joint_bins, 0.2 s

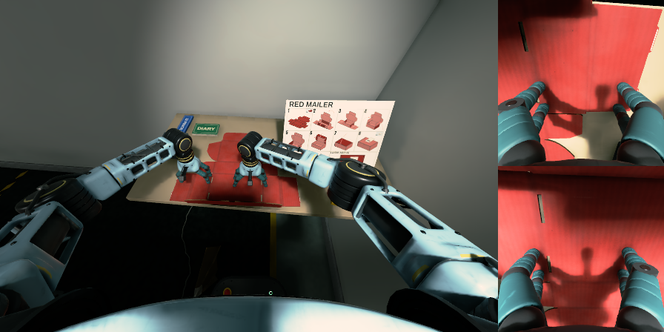R joints 65 6 -84 60 66 -80 -34, 514 -5 15, 1 0 -100, 1 100 0, 112, tips 18 -66 130, 19 66 131, -19 66 131, -19 -67 131. L joints 57 38 -72 75 66 -80 -57, 532 233 15, 1 -1 -100, 4 100 -1, 100, tips 18 59 131, 19 -58 131, -19 -58 131, -19 58 131. Torso joints 724. Base. Head 0 52. Camera 125 -1 617, 62 0 -79, 0 -100 0

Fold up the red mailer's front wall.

127 132 127 139 127 127 125 230 128 128 128 128 128 128 128 128 128 128 128 127 121 141 129 152 125 127 150 230 128 128 128 128 128 128 128 128 128 128 128 128 128 128 128 128 128 128
